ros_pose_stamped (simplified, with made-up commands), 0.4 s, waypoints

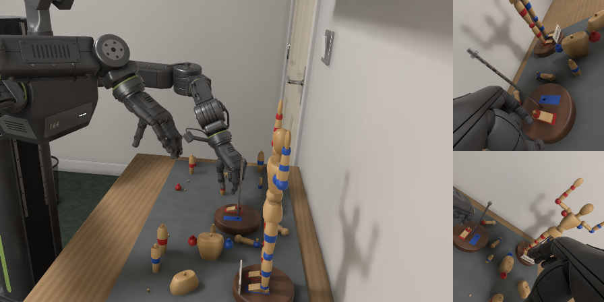R 529 -208 243, 0 0 -100, 100 0 0, 81, tips 13 -10 103, 18 89 104, 3 90 105, -11 90 102, -24 88 86. L 630 -14 78, 0 -1 -100, -90 43 -1, 13, tips 13 -21 104, 13 -57 105, 5 -37 62, -8 -34 55, -18 -32 50. Base. Camera 892 -852 538, -29 88 -38, 94 33 6
right_pose: {position: {x: 0.5290, y: -0.2076, z: 0.2426}, orientation: {x: -0.707, y: -0.707, z: 0.000, w: 0.001}}
right_gripper: {position: 0.0806}
right_thumb: {thumb_x: 0.0125, thumb_y: -0.0104, thumb_z: 0.1033}
right_index: {index_x: 0.0178, index_y: 0.0890, index_z: 0.1043}
right_middle: {middle_x: 0.0033, middle_y: 0.0896, middle_z: 0.1053}
right_ring: {ring_x: -0.0106, ring_y: 0.0899, ring_z: 0.1022}
right_little: {little_x: -0.0237, little_y: 0.0878, little_z: 0.0858}
left_pose: {position: {x: 0.6299, y: -0.0142, z: 0.0775}, orientation: {x: 0.532, y: -0.847, z: 0.004, w: 0.001}}
left_gripper: {position: 0.0130}
left_thumb: {thumb_x: 0.0129, thumb_y: -0.0214, thumb_z: 0.1040}
left_index: {index_x: 0.0126, index_y: -0.0575, index_z: 0.1054}
left_middle: {middle_x: 0.0050, middle_y: -0.0365, middle_z: 0.0620}
left_ring: {ring_x: -0.0080, ring_y: -0.0337, ring_z: 0.0553}
left_little: {little_x: -0.0178, little_y: -0.0323, little_z: 0.0497}
base: {forward: 0.0000, left: 0.0000, turn_left: 0.000}

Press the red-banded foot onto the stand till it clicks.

right_pose: {position: {x: 0.5291, y: -0.2078, z: 0.2427}, orientation: {x: -0.707, y: -0.707, z: 0.000, w: 0.001}}
left_pose: {position: {x: 0.6503, y: -0.0310, z: 0.0667}, orientation: {x: 0.597, y: -0.797, z: 0.052, w: 0.071}}
left_gripper: {position: 0.0129}
left_thumb: {thumb_x: 0.0131, thumb_y: -0.0210, thumb_z: 0.1041}
left_index: {index_x: 0.0124, index_y: -0.0570, index_z: 0.1054}
left_middle: {middle_x: 0.0047, middle_y: -0.0369, middle_z: 0.0615}
left_ring: {ring_x: -0.0080, ring_y: -0.0336, ring_z: 0.0546}
left_little: {little_x: -0.0175, little_y: -0.0324, little_z: 0.0492}
base: {forward: -0.0001, left: -0.0001, turn_left: 0.000}
